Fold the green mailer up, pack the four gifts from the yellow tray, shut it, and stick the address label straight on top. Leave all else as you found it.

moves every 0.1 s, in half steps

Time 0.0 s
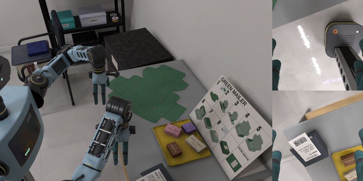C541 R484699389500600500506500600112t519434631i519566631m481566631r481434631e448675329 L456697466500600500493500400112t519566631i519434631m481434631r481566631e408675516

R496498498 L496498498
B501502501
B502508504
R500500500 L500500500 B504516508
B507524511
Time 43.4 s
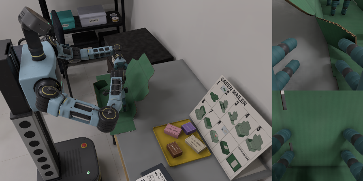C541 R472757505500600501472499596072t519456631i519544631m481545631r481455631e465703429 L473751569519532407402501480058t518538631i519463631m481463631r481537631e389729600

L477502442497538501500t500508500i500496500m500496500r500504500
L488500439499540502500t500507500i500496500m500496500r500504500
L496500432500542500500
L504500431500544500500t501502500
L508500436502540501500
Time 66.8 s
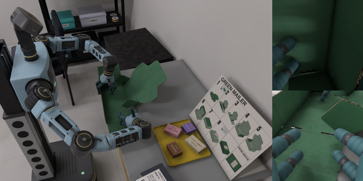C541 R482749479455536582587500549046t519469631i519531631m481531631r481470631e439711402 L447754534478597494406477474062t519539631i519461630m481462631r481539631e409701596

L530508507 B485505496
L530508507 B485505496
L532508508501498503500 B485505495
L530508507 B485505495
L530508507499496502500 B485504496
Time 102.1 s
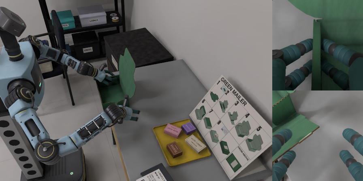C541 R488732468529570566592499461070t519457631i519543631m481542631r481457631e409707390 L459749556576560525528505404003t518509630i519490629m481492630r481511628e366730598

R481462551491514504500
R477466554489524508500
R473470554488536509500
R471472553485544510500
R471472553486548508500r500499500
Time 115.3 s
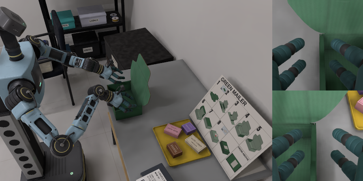C541 R489731481575562522528500404047t519468631i519531631m481531631r481469631e415718403 L471731543577559523527501404035t518526631i519474631m481474631r481526631e384727586

R493454425467470502500t500479500 L441450579526518514500t500519501i500482500m500482500r500518500e469470574
R498478449447448505500 L446472573547534526500t500529500i500470500m500470500r500529500e476456573
R500496470432430508500 L455484562566548538500i500475500m500475500r500525500e487444566
R502504483426420510500 L459494555577558547500e492442557
R501506487425414507500 L460494549580564551500e495436550
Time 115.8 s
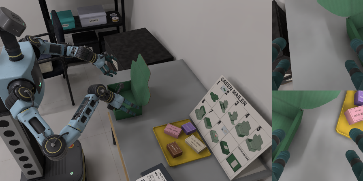C541 R488726470564574523563469429089t518447631i519552631m481552631r481448631e415706394 L459724558571565525498538408092t518555631i519447632m481446631r481553632e379718601

R499506490427408508500r500499500 L461496547580568553500
R499506490432406508500 L458496548577572556500
R500506491435404510500 L460496549571574557500
R500508491440402510500 L460496549568576560500
R500508491442398509500 L460494549565578561500
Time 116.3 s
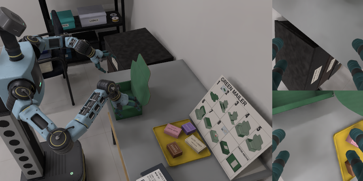C541 R488728468542589519589456508089t518447631i519553631m481553631r481447631e421700398 L451724568558575531436566459095t518556631i519444631m481444631r481556631e376705610

R499508490446396511500 L458496548560580561500
R499508490450394512500 L457496549555582562500
R500508491456394514500 L457496549550584562500
R500508491460392515500 L456496551548586563500
R500510491465390515500 L456496551542590564500
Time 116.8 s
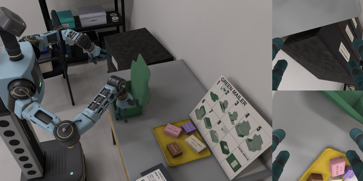C541 R488731466523597511559477577089t518447631i519553631m481553631r481447631e427697405 L442723578544584533411536527095t518556631i519444631m481444631r481556631e370696616

R500510488470390518500 L456496551536592563500
R500510488474388518500e521480532 L455496553530594562500
R500512488480392519500 L453496552525596559500
R499508490488408514500 L452496554521598557500
R498506492493432512500 L452496554515600556500
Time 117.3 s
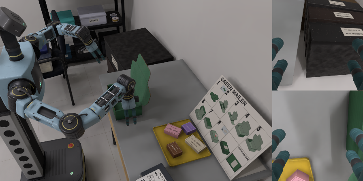C541 R488733463504600502482499598089t518447631i519553631m481553631r481447631e431693411 L432723589526591531449486585095t518556631i519444631m481444631r481556631e360689621

R497502496497462505500 L455496553510604553500
L455496553505606549500
R498500499498496499500 L452496554499608543500
L451496555494608540500
R498500499500500500500 L451496555491610534500
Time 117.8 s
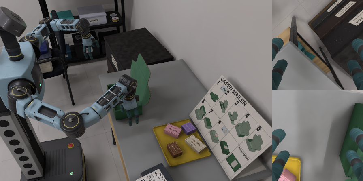C541 R488734463500600500459500591089t518447631i519553631m481553631r481447631e431693412 L421722603510598519541478589095t518556631i519444631m481444631r481556631e347685623

L451496555488612530500
L451496555486614522500
L453496552482608515500
L466496536486574508500
L483496518493538505500
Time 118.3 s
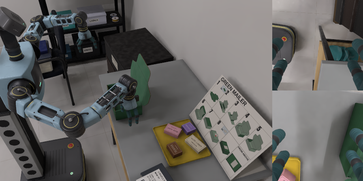C541 R488734463500600500459500591089t518447631i519553631m481553631r481447631e431693412 L411722614503600502594496533095t518556631i519444631m481444631r481556631e335681623

R499498497 L495498504499512502500
hold
hold
hold
hold
hold
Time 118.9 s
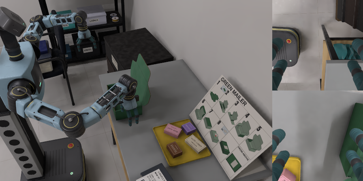C541 R488734462500600500459500591089t518447631i519553631m481553631r481447631e431693412 L411722615502600502596497528095t518556631i519444631m481444631r481556631e335681623

R497498496 L496498498
hold
hold
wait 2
B502498500
B508491501
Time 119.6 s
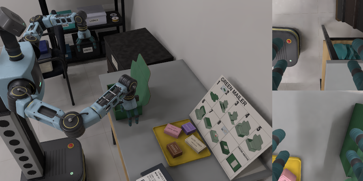C541 R488734462500600500459500591089t518447631i519553631m481553631r481447631e432693412 L411722615503600502596497528095t518556631i519444631m481444631r481556631e335681623

B516482502
B523474504
L506498494 B530466505
B536460505
B540456506
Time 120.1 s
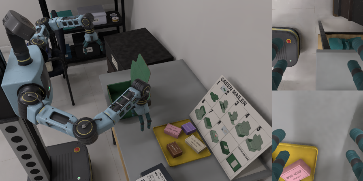C541 R505734452500600500458500591089t518447631i519553631m481553631r481447631e450693402 L426722604503600502596497529095t518556631i519444631m481444631r481556631e350681611

B542453507
B543452507
B541454506
B538458505
B534462505
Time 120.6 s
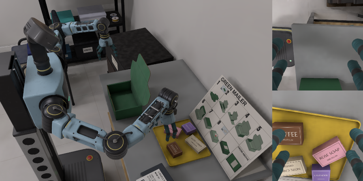C541 R534734437500600500456500590089t518447631i519553631m481553631r481447631e479693385 L451722586502600502595497532095t518556631i519444631m481444631r481556631e374681592

B528469505
B521477503
B513486502
hold
hold
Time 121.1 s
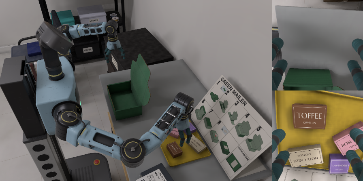C541 R547734431500600500455499589089t518447631i519553631m481553631r481447631e493693378 L463722579502600502594497533095t518556631i519444631m481444631r481556631e385681584

hold
hold
hold
hold
hold
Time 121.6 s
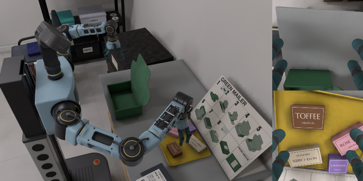C541 R547734431500600500455500589089t518447631i519553631m481553631r481447631e492693379 L462722580502600502594497533095t518556631i519444631m481444631r481556631e385681585

hold
R487540474500502500500
R480582453500506500500
R480596453
R486582467t500506500i500494500m500494500r500506500
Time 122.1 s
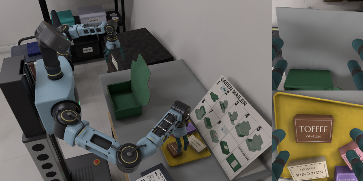C541 R544744426500600500457500590089t518447631i519553631m481553631r481447631e489697373 L462722580502600502594497533095t518556631i519444631m481444631r481556631e385681585

R492562486t500512500i500488500m500488500r500512500
R496548495t500512500m500488500
R498528499t500505500i500496500m500496500r500505500
R498512499t500504500i500494500m500493500r500506500
Rt500509499i500486499m500486499r500514499
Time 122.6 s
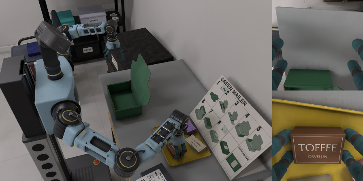C541 R543754424500600500457500590069t519458631i519543631m481542631r481457631e487701372 L462722580502600502594497533095t518556631i519444631m481444631r481556631e385681585

Rt500514499i500478498m500478498r500522498
hold
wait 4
R497460501
R491424504500498500500
R468410521501490498500
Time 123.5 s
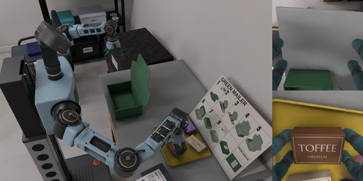C541 R543749424500600500457500590064t519460631i519541631m481540631r481459631e488699371 L462722580502600502594497533095t518556631i519444631m481444631r481556631e385681585

R440426538500480500500
R413448559500470500500
R393464574499464502500e505494507
R382474581499460502500e509498516
R377478583499458502500e513500526
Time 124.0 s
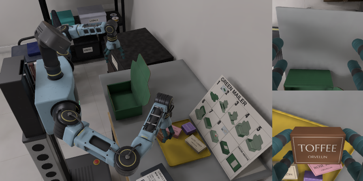C541 R525737437501600500439501579064t519460631i519541631m481540631r481459631e488697371 L462722580502600502594497533095t518556631i519444631m481444631r481556631e385681585

R377478583499456502500e518500537
R380478585501456503500e524488547
R390480592501454503500e531476565
R399484602501454503500e534470580
R413488612501452503500e532478604
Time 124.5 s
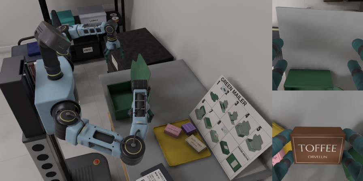C541 R501733457501600499416501555064t519460631i519541631m481540631r481459631e494693383 L462722580502600502594497533095t518556631i519444631m481444631r481556631e385681585

R426494622501450503500e525486621
R438496630502446501500
R444498636502446501500
R446498639503446499500
R446498639503446499500
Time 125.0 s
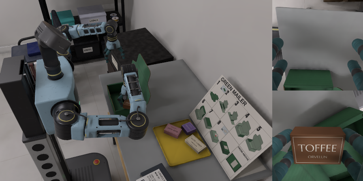C541 R487732486500600499402500518064t519460631i519541631m481540631r481459631e497691412 L462722580502600502594497533095t518556631i519444631m481444631r481556631e385681585

R446498639503444499500
R447500638503446499500
R452508629503450499500
R459520612503456499500
R474546577505468498500
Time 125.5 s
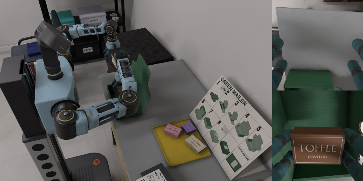C541 R477734515499600498402499480064t519460631i519541631m481540631r481459631e487688441 L462722580502600502594497533095t518556631i519444631m481444631r481556631e385681585

R489572542505482498500
R500588516
R504588505e491532504
R502572501
R500552500
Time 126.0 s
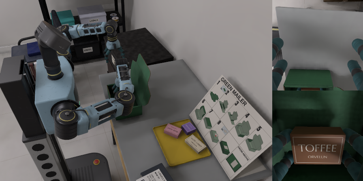C541 R476751521500600499404500472064t519460631i519541631m481540631r481459631e482695445 L462722580502600502594497533095t518556631i519444631m481444631r481556631e385681585

R499528497
R499512497
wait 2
Rt500509500i500485499m500485499r500515499
Rt500503500i500495500m500495500r500505500
Rt500499500i500501500m500501500r500499500
Rt500497500i500503500m500503500r500497500
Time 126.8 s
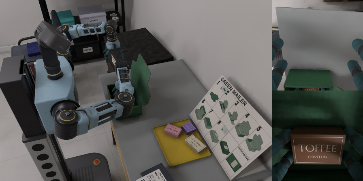C541 R476755521500600500404500472066t519459631i519542631m481541631r481458631e482696445 L462722580502600502594497533095t518556631i519444631m481444631r481556631e385681585

Rt500495500i500505500m500505500r500495500
Rt500493500i500507500m500507500r500493500
Rt500495500i500504500m500505500r500496500
hold
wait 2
R497494496
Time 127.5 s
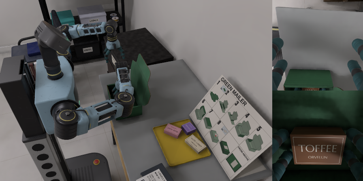C541 R476755521500600500404500472079t518452631i519548631m481548631r481453631e482696445 L462722580502600502594497533095t518556631i519444631m481444631r481556631e385681585

R495466497
R494432494t500505500i500496500m500496500r500504500
R496404486500508500500
R499398472500520500500t500505500i500496500m500496500r500504500
R511422447500542500500t500505500i500496500m500496500r500504500
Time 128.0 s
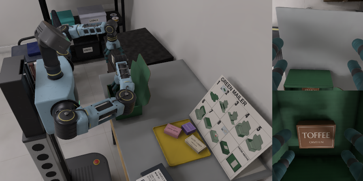C541 R476740520500600501403501477072t519457631i519545631m481545631r481456631e485691443 L462722580502600502594497533095t518556631i519444631m481444631r481556631e385681585

R523454421499566502500t500505500i500496500m500496500r500504500
R532480401497584501500i500496500m500496500r500504500e545502418
R536494392497592501500i500498500m500498500r500502500
R537498388497594501500t500506499i500491499m500491499r500509499
R537498388499596502500t500503500i500496500m500496500r500504500
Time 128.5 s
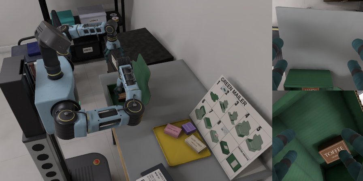C541 R483734500501600501406501535061t519462631i519540631m481540631r481461631e494691425 L462722580502600502594497533095t518556631i519444631m481444631r481556631e385681585

R537498388499596502500t500499500i500499500m500499500r500501500e523506396
R539498387499596502500e518488393
R541498388499594502500e511484389
R545498393499592502500
R557500404498588504500
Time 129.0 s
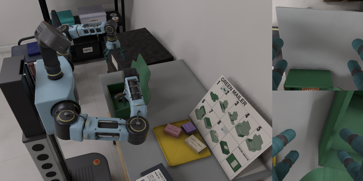C541 R491734476501600501453499588060t519462631i519538631m481538631r481462631e497691400 L462722580502600502594497533095t518556631i519444631m481444631r481556631e385681585

R574500415496584503500
R597502432497576501500
R615502444498568499500
R630502455500564500500
R638500461500562500500
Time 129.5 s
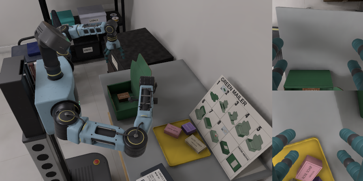C541 R513734461500600500508500600060t519462631i519538631m481538631r481462631e496691388 L462722580502600502594497533095t518556631i519444631m481444631r481556631e385681585

R643500464499560497500
R640506465499558497500
R619526470499550497500e506494531
R593544476499538497500
R556540485500522496500
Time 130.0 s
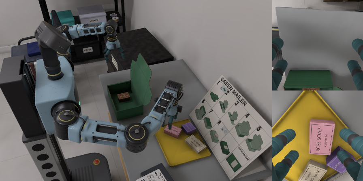C541 R541738455498600500547501588060t519462631i519538631m481538631r481462631e497690393 L462722580502600502594497533095t518556631i519444631m481444631r481556631e385681585

R525522491500510496500
hold
hold
hold
R498510499t500494500i500506500m500506500r500494500
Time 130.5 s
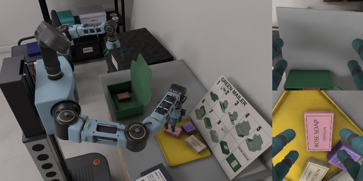C541 R544741454500600500551500586060t519462631i519538631m481538631r481462631e497690394 L462722580502600502594497533095t518556631i519444631m481444631r481556631e385681585

R500520500
R500528500i500505500
R501530498501502498500
R499538497
R499546497t500506500i500494500m500494500r500506500
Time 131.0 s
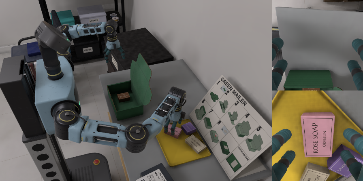C541 R545747454500600500552500586072t519456631i519544631m481544631r481457631e496693394 L462722580502600502594497533095t518556631i519444631m481444631r481556631e385681585

R498546499t500512500i500488500m500488500r500512500
R498540499t500512500
R498524499t500503500i500497500m500497500r500503500
Rt500505500i500493499m500493499r500507499
Rt500509498i500486497m500486497r500514497
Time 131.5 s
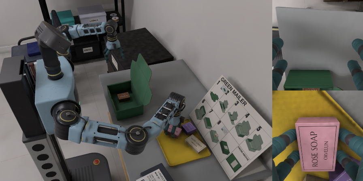C541 R545754454501600500552500586051t519466631i519534631m481534631r481466631e496696395 L462722580502600502594497533095t518556631i519444631m481444631r481556631e385681585

Rt500515497i500478495m500478495r500522495
hold
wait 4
R496460498
R488422498500498500500
R461410501500494500500
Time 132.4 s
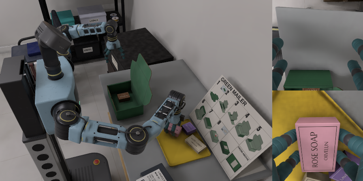C541 R544749454501600500552500586046t519469630i519532631m481532631r481469631e496694394 L462722580502600502594497533095t518556631i519444631m481444631r481556631e385681585

R428424502500490500500e499472465
R394446506500484500500
R369462506499482502500
R357472506501480503500
R352476508500480504500
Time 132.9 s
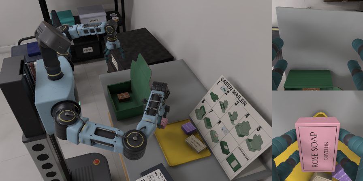C541 R525738456502600500543499590046t519469630i519532631m481532631r481469631e495691384 L462722580502600502594497533095t518556631i519444631m481444631r481556631e385681585

R358478513500476504500
R366480524498474504500
R384482546499468502500e512496541
R402486570499464502500e518494571
R424492597499456502500e518496604
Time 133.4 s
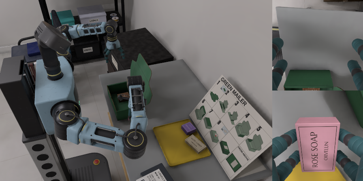C541 R497733462502600500524499597046t519469630i519532631m481532631r481469631e496691388 L462722580502600502594497533095t518556631i519444631m481444631r481556631e385681585

R442496619499450502500e513496626
R454496634501446503500e503492641
R459498637502446501500e491488641
R464506628502448501500
R472520613503454499500
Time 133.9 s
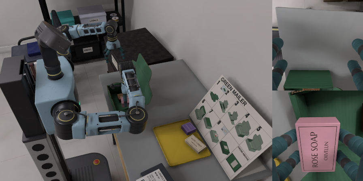C541 R485733492500600499483501599046t519469630i519532631m481532631r481469631e496689418 L462722580502600502594497533095t518556631i519444631m481444631r481556631e385681585

R487548577503468499500
R501574544
R510588519
R512586507
R508570502
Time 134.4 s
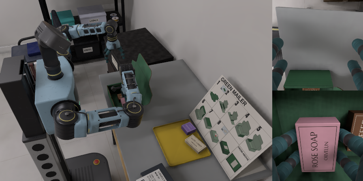C541 R485748503500600499469501595046t519469630i519532631m481532631r481469631e492695427 L462722580502600502594497533095t518556631i519444631m481444631r481556631e385681585

R503552499
R499530497
hold
hold
hold
